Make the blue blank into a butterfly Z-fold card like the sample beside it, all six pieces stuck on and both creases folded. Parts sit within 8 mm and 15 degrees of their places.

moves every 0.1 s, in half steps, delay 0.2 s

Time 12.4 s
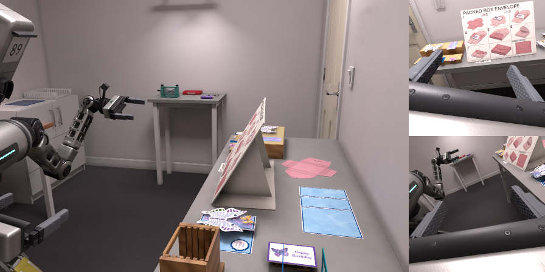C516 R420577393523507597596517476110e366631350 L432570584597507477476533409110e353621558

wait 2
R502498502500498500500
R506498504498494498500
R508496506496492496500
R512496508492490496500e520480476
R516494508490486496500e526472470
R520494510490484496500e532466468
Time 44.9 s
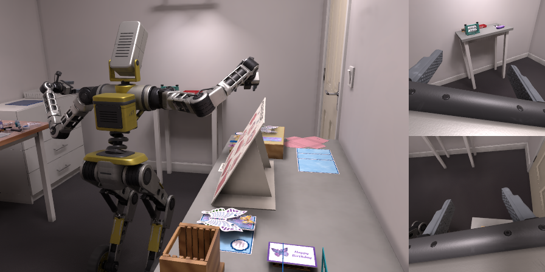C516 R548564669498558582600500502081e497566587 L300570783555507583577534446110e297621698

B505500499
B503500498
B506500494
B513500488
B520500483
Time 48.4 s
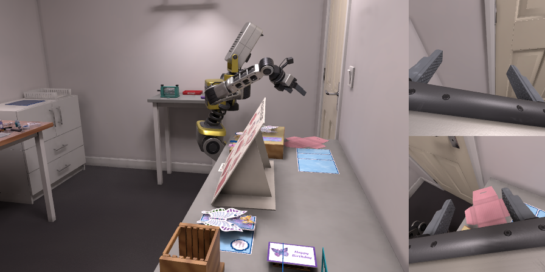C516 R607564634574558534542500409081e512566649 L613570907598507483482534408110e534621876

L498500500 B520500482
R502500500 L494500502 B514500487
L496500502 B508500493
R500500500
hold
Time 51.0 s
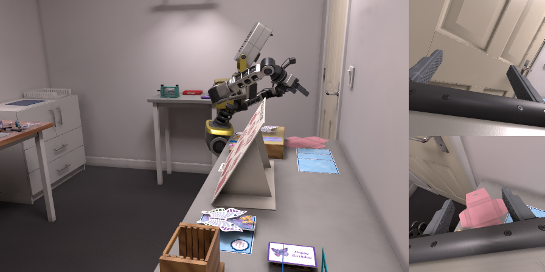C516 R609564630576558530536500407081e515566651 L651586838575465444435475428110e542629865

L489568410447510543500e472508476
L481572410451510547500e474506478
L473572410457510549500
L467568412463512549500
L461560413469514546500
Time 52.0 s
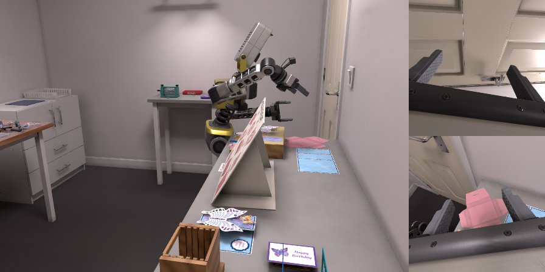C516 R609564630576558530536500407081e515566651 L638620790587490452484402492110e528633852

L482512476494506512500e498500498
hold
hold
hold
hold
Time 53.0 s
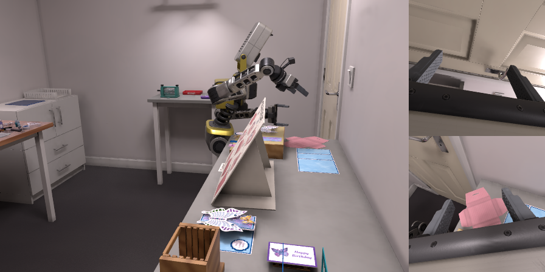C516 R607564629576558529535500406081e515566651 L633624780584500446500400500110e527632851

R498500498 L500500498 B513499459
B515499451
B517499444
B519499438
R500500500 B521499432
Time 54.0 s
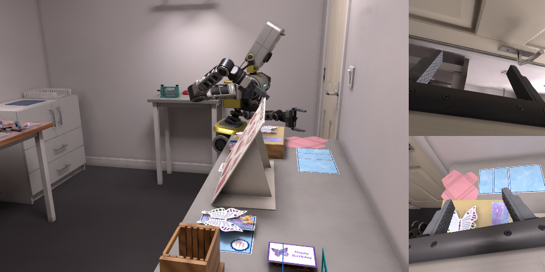C516 R560564612581558492491500400081e486567672 L649624736552500414500400500110e586633846

B524498419
B524498421
B523499424
B522499427
B521499431
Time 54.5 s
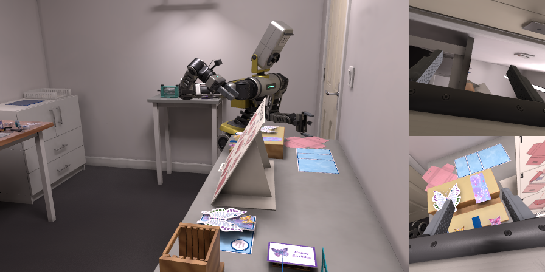C516 R526564612575558468461500408081e474567692 L648624704524500403500400500110e621633828

B520499436
B518499443
R502500500 B515499450
B512499458
L502500502 B510499466
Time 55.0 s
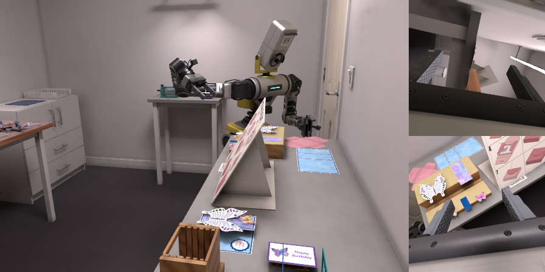C516 R503564619567558453442500418081e469567707 L642624683502500400500400500110e640633811

B508500474
R502500498 B505500483
B502500492
hold
hold
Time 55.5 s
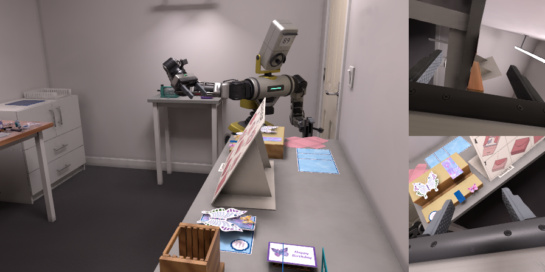C516 R493564624561558446434500425081e468566716 L638624673492500400500400500110e651633799

R514508496498496498500 L500500492500500500494
R530518492498492496500 L498500482
R554532483496488494500 L498502466500500500494
R574544477492484492500 L499504452
R588550473492482490500 L497502446502500500494
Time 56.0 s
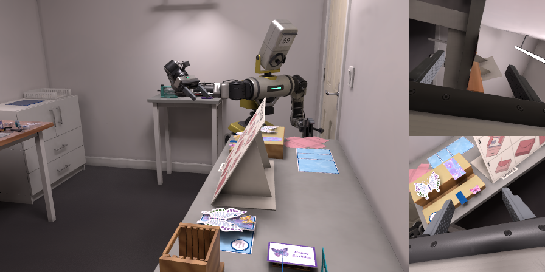C516 R497566623565556448437500422081e468568716 L637624670492499400500400501098e651634797

R594548471494480490497 L497500448
R594546469494482492500 L499500462500500500494
R594544469494484492500 L498500476
R596540467496486492500 L498500490500500500494
R597538465498486494500
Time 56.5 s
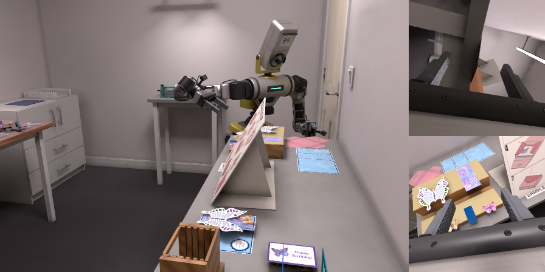C516 R522579615577547457451500413078e467573708 L637624658492500400500400500086e652640783

R597534463498488496500 L500500500500500500494
R597528459498492498500
R599524457500496500500 L500500500500500500494
R597520455
R597514453502502504500 L500500500500500500494
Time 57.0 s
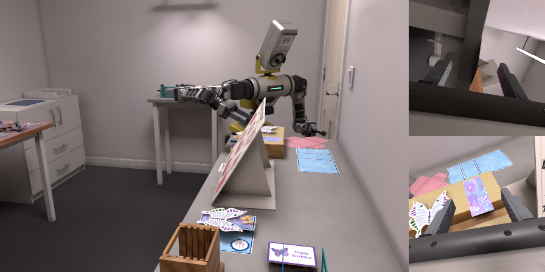C516 R549588605583543465461500408078e469572690 L637624657492500400500400500068e652640782

R595508449502506506500
R593504445504512508500 L500500500500500500494
R591500441504518508500
R587498439506526510500e567494415 L500500500500500500494e500500500
R583498437506532512500e573486419 L502498500e498500500
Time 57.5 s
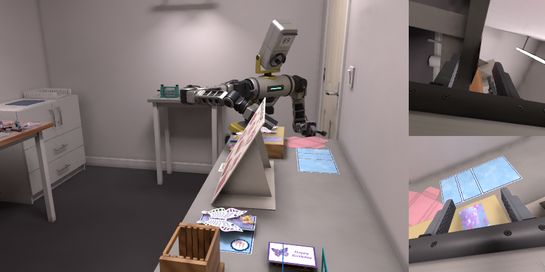C516 R575592592579548462457500410078e479570666 L636624657492500400500400500056e651640781

R571498439506536510500e575482429 L502492502500500500494e500500502
R557504445506540508500 L504486506e506498504
R545508449504540506500 L508480520500500500494e514492516
R537512453504540504500 L512476534
R529516456502540502500 L513482540500500500494
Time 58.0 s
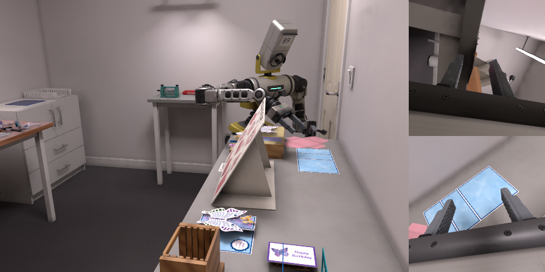C516 R595593577560557444432500427078e498567645 L637622658492500400500400500038e652640782

R523520460502540502500 L513488542
R519524460502540500500 L510494534500500500494
R517526462500538500497 L506498522
R511528462500538500500 L502498508500500500494
R507530462500538500500 L500498502
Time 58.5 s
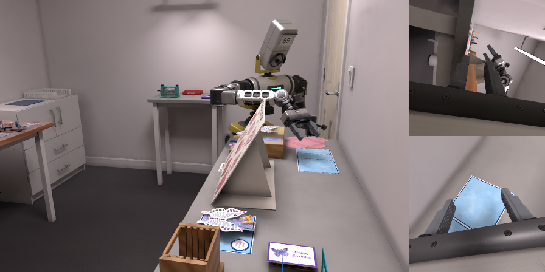C516 R602598565535560428410500456076e516567636 L640619668492500400500400500026e655635792

R503532460500538500500 L500500500498500500494
R501534458500538500500
R497532456500538500500 L500500500500500500495
R493534454500538500500 L500500500
R491534450500536500500 L500500500500500500497
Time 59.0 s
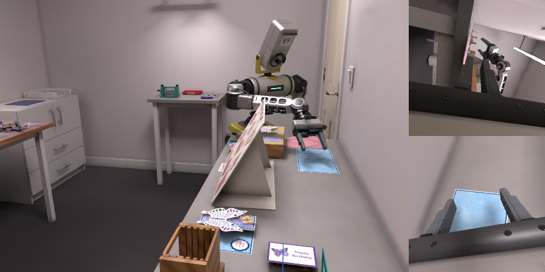C516 R604607554508560420400500490075e534570632 L640618669492500400500400500008e655635793

R489534450500532500500
R491526458500524500500
R492516472500516500500
R494506488
R498500496500502500500
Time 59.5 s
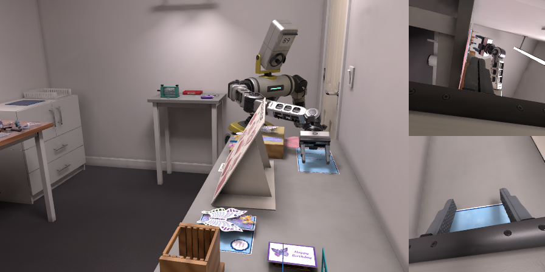C516 R601615542485560422402500519075e555575633 L641618669492500400500400500001e655635793

hold
hold
L494514500500500500525
R500500500 L486526500
L482528496
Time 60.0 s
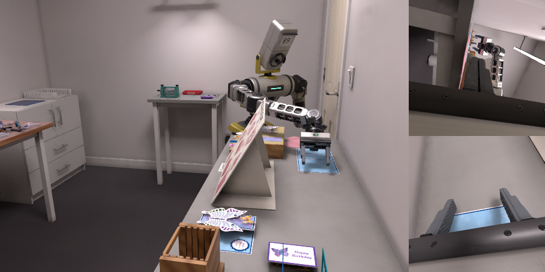C516 R601615541483560422402500521075e558576633 L640619669492500400500400500001e655635793

L482522488
L486514470
L491504454
L493500452
L495500458
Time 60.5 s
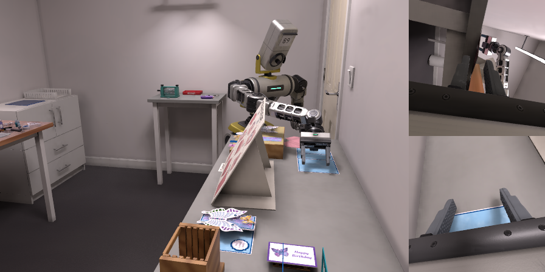C516 R601615541483560422402500521075e558576633 L636624663492500400500400500026e650638788

L496500474
hold
hold
L500500502500500500474
hold
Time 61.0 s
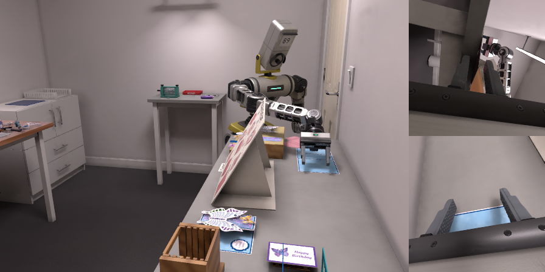C516 R601615541483560422402500521075e558576633 L635624657492500400500400500026e650641781

hold
hold
L502498500
L502492502
L504486506
L508480518
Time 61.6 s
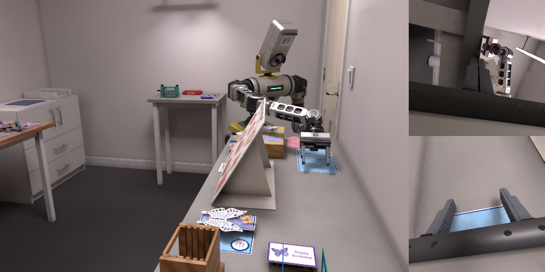C516 R601615541483560422402500521075e558576633 L635624657492500400500400500000e650641781

L512476532
L513480542
L513488542
L510494534
L506498522
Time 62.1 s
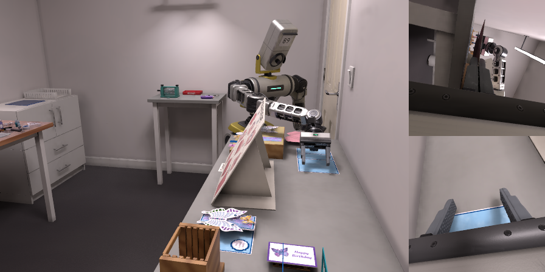C516 R601615541483560422402500521075e558576633 L638619665492500400500400500000e653638787

L504500510
hold
hold
hold
R498516496
R496532490
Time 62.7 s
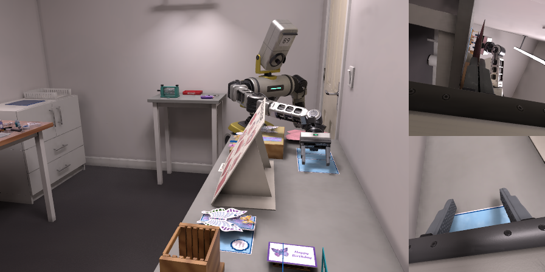C516 R601615541483560422402500521075e558576633 L639619669492500400500400500000e655635793

R496534492
R498524498
R500516500
R502514502
R502508504
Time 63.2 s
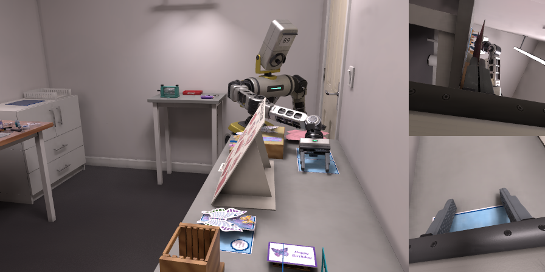C516 R600621539483560422402500521075e560579634 L639619669492500400500400500000e655635793

R502506508502500500500
R504506518504500498500
R506506526506500498500
R509506536508500498500
R511506542510500498500
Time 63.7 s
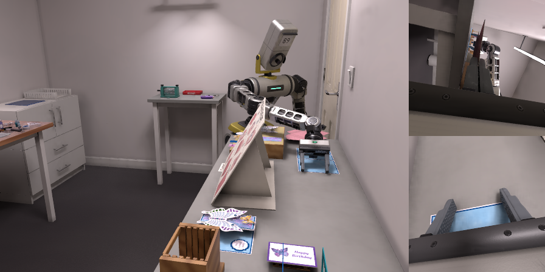C516 R600622541483560422402500521075e558579633 L639619669492500400500400500000e655635793

R509506544510502498500
R509506544510502498500
R511506546510500498500
R511506548510498498500e482490496
R509506546510500498500
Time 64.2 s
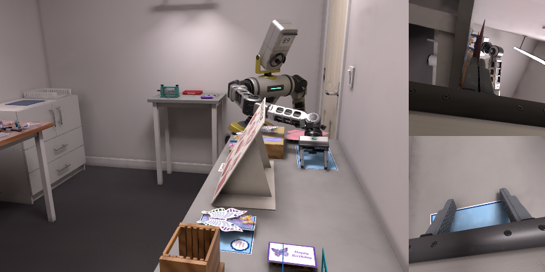C516 R603622551483565426402500522075e553578633 L639619669492500400500400500000e655635793

R509506546510500498500
R509506544508500498500 L500500500
R509506544
R509506544
R509506544
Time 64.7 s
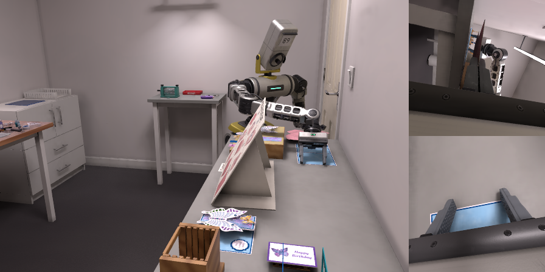C516 R605623562485570430402500521075e549576632 L639619669492500400500400500000e655635793

R509506544
R509506544
R509506544
R511506544
R511504546
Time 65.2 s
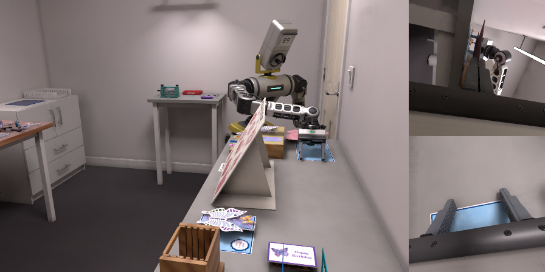C516 R608623574485570430402500521075e547576632 L639618669492500400500400500000e655635793

R511504548
R509504544
R509504542
R511504542
R511504542
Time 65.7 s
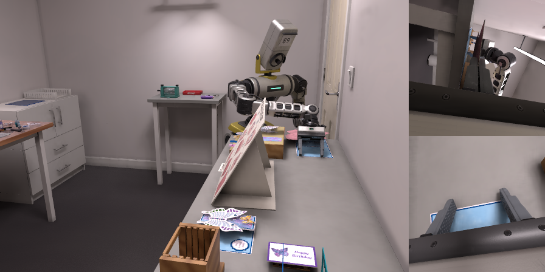C516 R610623585485570430402500521075e547577632 L639618669492500400500400500000e654635793

R507504536
R506504528
R504504520
R504504514
R502502506
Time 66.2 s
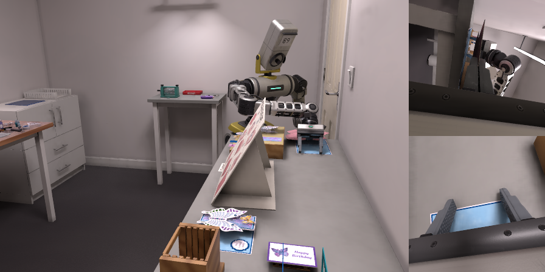C516 R612623594485570430402500521075e549577632 L639618669492500400500400500000e654635793

R500496498
R500484494
R498474492
R498482494
hold
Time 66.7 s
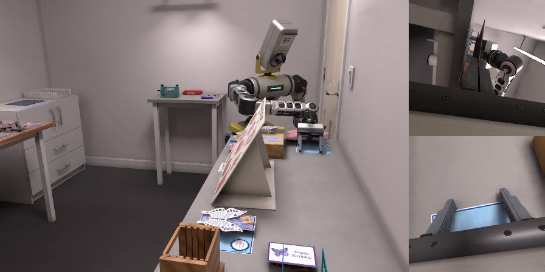C516 R612621595485570431402500521075e549577632 L639619669492500400500400500000e654635793

R500498498
hold
hold
hold
R498486498
